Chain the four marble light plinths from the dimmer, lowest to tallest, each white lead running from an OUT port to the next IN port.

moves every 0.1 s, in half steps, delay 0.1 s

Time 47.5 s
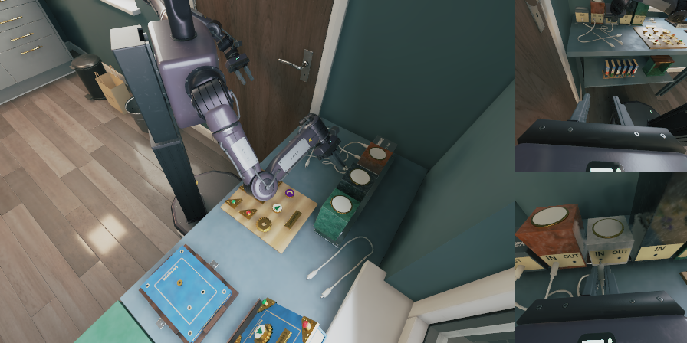C553 R584692402563558448437500423012e501666364 L487678527554557438424500435040e384596566

hold
R499500498
hold
hold
R502500496506500508500
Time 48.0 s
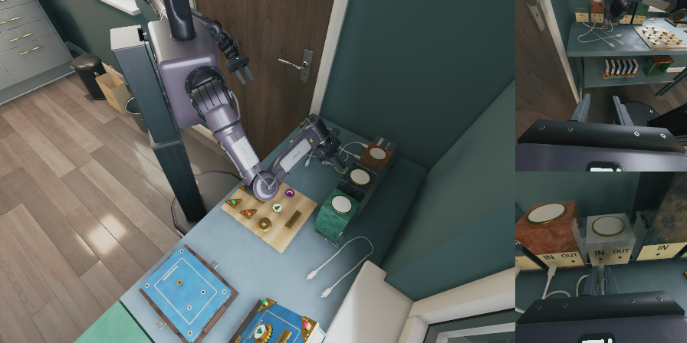C553 R584693402563558448437500422012e501665363 L487678527554557438424500435040e384596566

R505502493512502514500
R505504493514502517500
R506504492514500517500
R509502489509500511500
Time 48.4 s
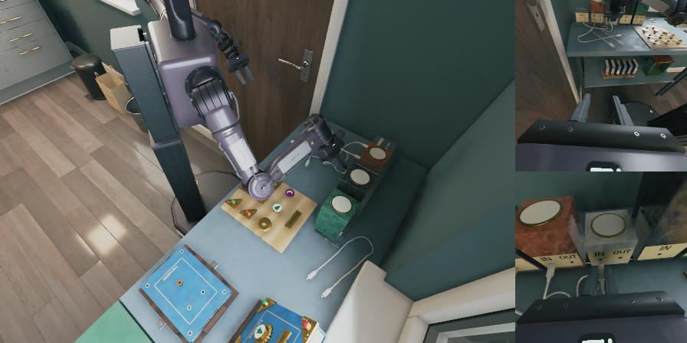C553 R585694401557567452436500423012e498670368 L487678527554557438424500435040e384596566

R511500488
R513498484
R514498480
R517498477
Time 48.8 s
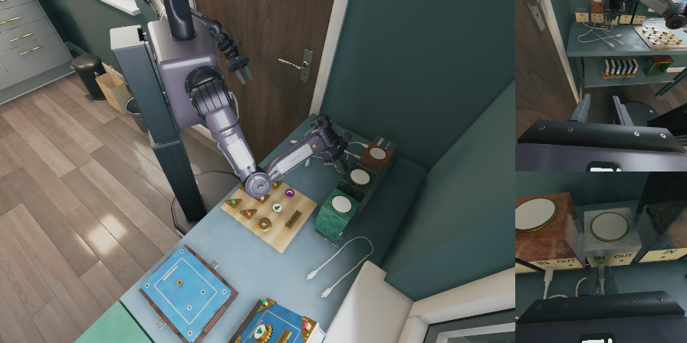C553 R587694400553572456437499423012e497672371 L487678527554557438424500435040e384596566

R519498476
R519498476
R514498480
R504496492
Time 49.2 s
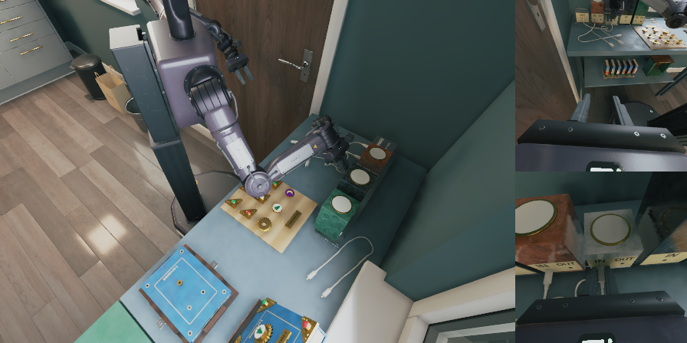C553 R588695399553573457437500422013e498671371 L487678527554557438424500435040e384596567

R497496500
R496496501
hold
hold
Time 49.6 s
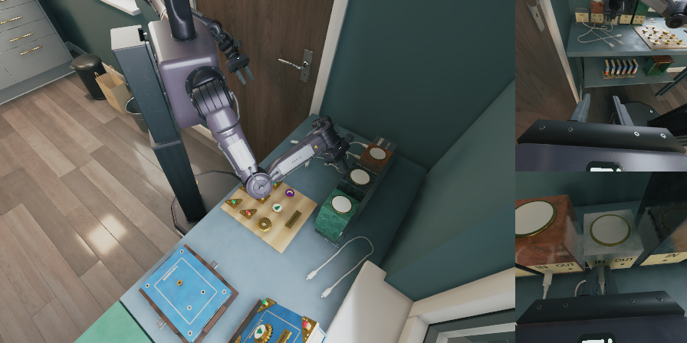C553 R588695399554572455436500423012e498671370 L488678526553557438424500435040e384596566

hold
R497494497
R499492498
R499490498
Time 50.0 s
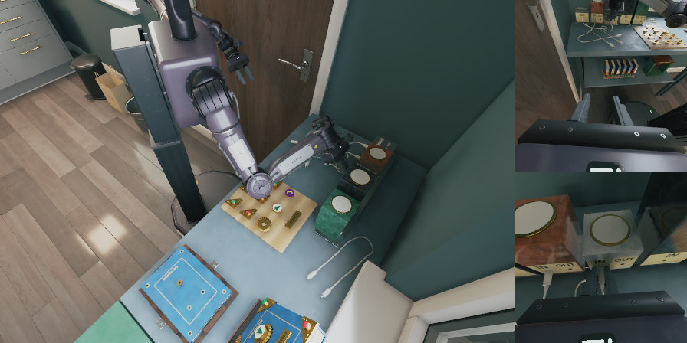C553 R588695399554572455436500423012e498671370 L488678527553557438424500435040e384596566

R499492498
R499496498
R499498498499500498510
R499498498499500498508
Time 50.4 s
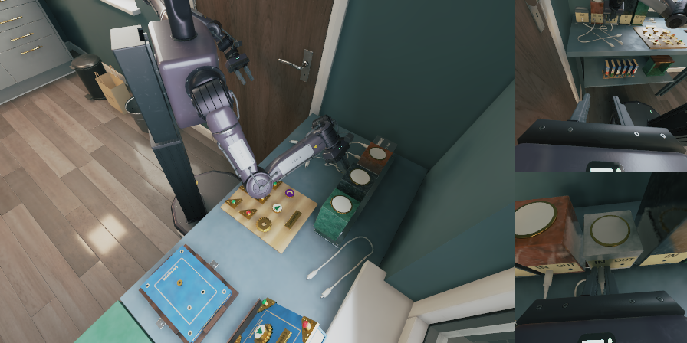C553 R588694399554572455436500423012e498671371 L487678527553557438424500435040e384596566

hold
hold
hold
hold
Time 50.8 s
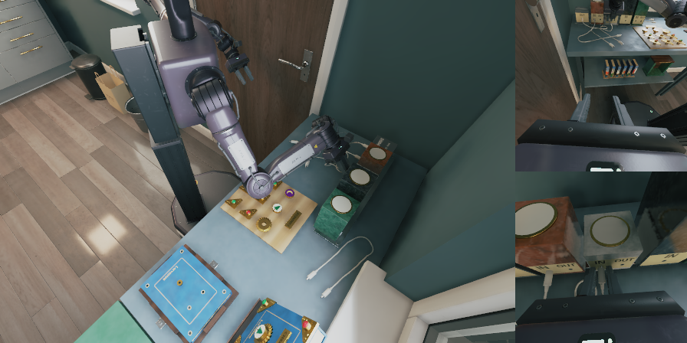C553 R589694399554571455436500423022e498671370 L487678527554557438424500435040e384596566

hold
R494500502
R488500505500500500480
R490500503
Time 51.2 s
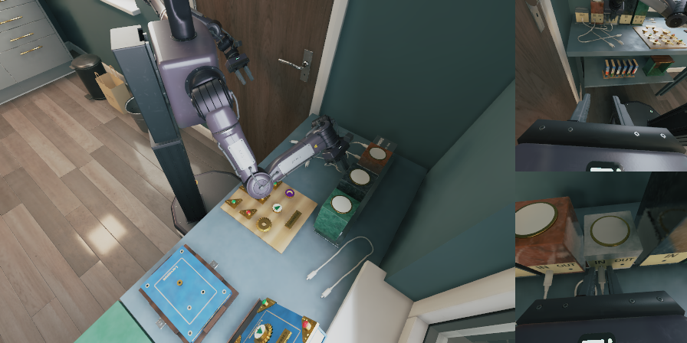C553 R588694399554571455436500423020e498671370 L487678527554557438424500435040e384596566

hold
hold
hold
R497498500
R500498494
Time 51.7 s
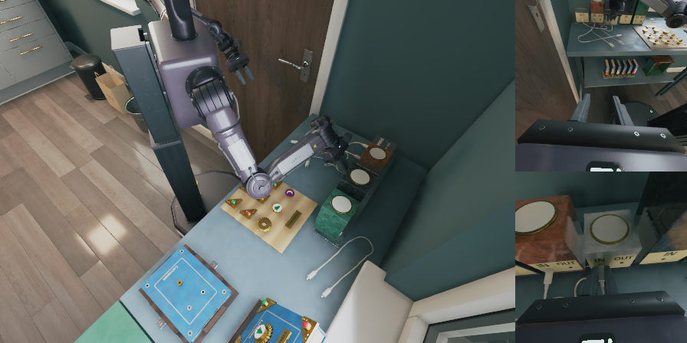C553 R588694399554571455436500423012e497671370 L488678527553557438424500435040e384596566

R505498490
R510498484
R513498481
R515498477
